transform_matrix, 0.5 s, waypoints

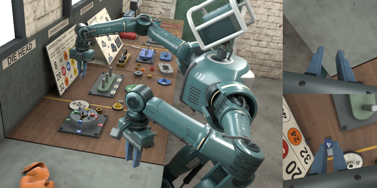R 574 -327 110, 0 1 -100, -94 35 0, 12. L 394 371 151, 1 1 -100, 52 -85 -1, 25. Base. Camera 511 1096 760, -15 -87 -47, -99 12 9
right matrix: -0.346 -0.938 0.001 0.574 -0.938 0.346 0.006 -0.327 -0.006 0.001 -1.000 0.110; gripper: 0.012
left matrix: 0.853 0.521 0.008 0.394 0.521 -0.853 0.011 0.371 0.013 -0.005 -1.000 0.151; gripper: 0.025
base: 0.000 0.000 0.000

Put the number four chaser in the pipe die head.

right matrix: -0.860 -0.510 -0.008 0.571 -0.510 0.860 0.006 -0.262 0.003 0.009 -1.000 0.145; gripper: 0.000
